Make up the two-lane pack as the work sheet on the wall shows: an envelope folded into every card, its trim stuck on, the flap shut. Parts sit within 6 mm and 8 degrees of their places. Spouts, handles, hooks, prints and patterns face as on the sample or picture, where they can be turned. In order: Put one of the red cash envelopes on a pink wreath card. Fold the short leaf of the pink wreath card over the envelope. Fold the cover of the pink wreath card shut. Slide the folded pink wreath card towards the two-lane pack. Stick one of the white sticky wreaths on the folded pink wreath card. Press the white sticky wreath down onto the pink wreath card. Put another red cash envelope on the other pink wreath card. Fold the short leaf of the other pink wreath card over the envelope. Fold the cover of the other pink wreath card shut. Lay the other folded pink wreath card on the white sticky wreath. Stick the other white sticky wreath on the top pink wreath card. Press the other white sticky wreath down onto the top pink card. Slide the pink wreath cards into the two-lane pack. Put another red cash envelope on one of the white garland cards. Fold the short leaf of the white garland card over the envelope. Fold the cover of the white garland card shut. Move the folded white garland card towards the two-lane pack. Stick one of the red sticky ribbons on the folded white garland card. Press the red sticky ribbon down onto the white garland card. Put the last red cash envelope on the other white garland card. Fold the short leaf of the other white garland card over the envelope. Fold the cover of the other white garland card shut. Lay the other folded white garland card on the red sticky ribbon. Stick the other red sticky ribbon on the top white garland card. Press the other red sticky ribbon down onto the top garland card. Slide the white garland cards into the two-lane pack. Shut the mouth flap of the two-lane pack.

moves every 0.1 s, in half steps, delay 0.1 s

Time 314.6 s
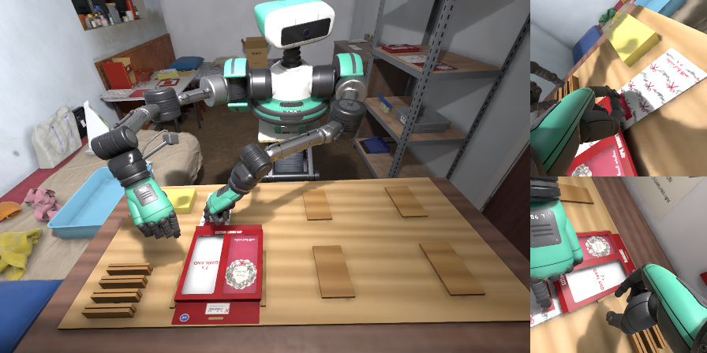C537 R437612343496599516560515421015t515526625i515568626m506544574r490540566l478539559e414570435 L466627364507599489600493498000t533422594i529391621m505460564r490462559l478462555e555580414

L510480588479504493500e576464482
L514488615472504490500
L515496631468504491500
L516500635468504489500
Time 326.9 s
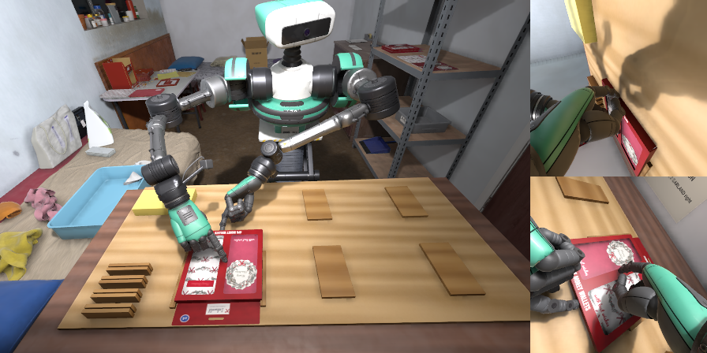C537 R454632346500599511560508420000t533578594i529614620m505540564r490538559l478538555e412577437 L477629357506556417598480493000t533422594i529389621m505460564r490462559l478462555e573565412

Ri498477506 Li489508502
Ri498477506 Li488507502
Ri497477506 Li488508502
Ri497477506
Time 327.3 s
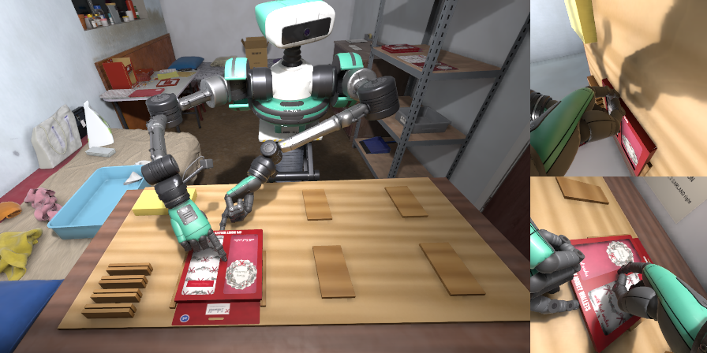C537 R454631346500599510560508420000t533578594i529610621m505540564r490538559l478538555e412577437 L477629358506556417598480494000t533422594i529390621m505460564r490462559l478462555e573566412

Li488509502
hold
Ri498481504
hold
L504498473
Ri498483503 L504498475
R492532501i498484503 L503498479
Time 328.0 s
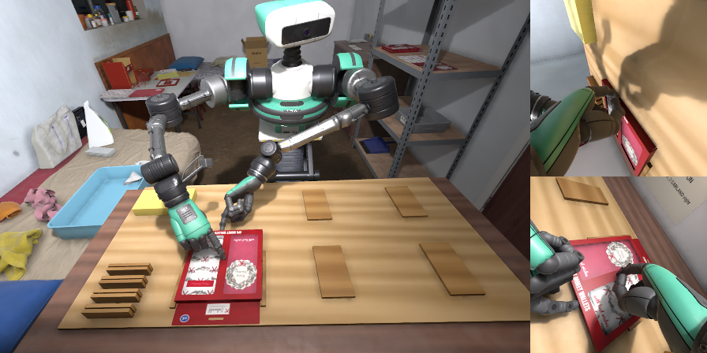C537 R453631346501599510560508420000t533578594i529605623m505540564r490538559l478538555e412577437 L477630358507556417598479494000t533422594i528389621m505460564r490462559l478462555e573566412

R491528497i498485503 L502498486i489510503
R493522495i497487503 L503498495i490510503
R495516493 L504498501
R495510493i497492502 L503496508500492502500i492509503
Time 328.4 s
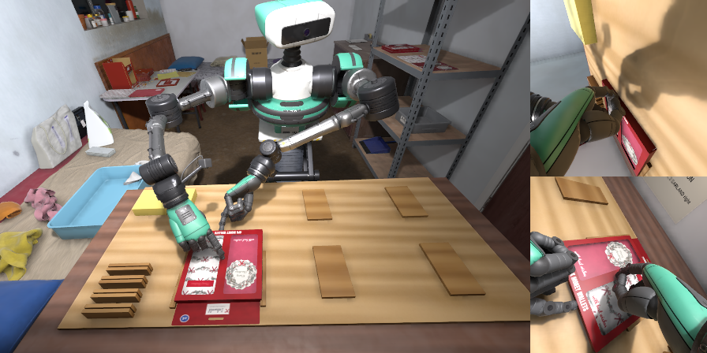C537 R453630345500599512561509421000t533578594i530601624m505540564r490538559l478538555e413577436 L477629359508555417598480496000t533422594i523390621m505460564r490462559l478462555e574566412

R493506493i496494501 L503490516506492501500i495508502
R491500495i496497500 L501484528514494500500i499505501e501472504
R491492497i497499500 L498480535516494499500i506495499e499470504
R489482498i498500500 L499480531514496500500i508492498
